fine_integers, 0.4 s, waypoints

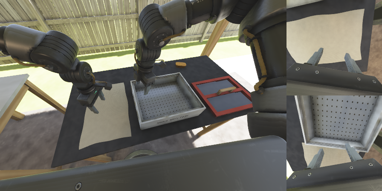R 460 -50 175, 5 11 -99, -90 -42 -9, 70. L 409 176 134, -1 0 -100, -96 29 1, 70. Base. Head -8 53. Camera 124 -10 554, 59 -8 -80, -14 -99 0
45982,-5012,17546,-25527,16210,174,7000,40884,17640,13439,18629,-25215,-61,7000,0,0,0,-1393,9263

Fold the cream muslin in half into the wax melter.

47891,8135,9195,-22972,21459,-3,7000,46438,28887,9150,22953,-21434,16,7000,0,1,-1,-1397,9262
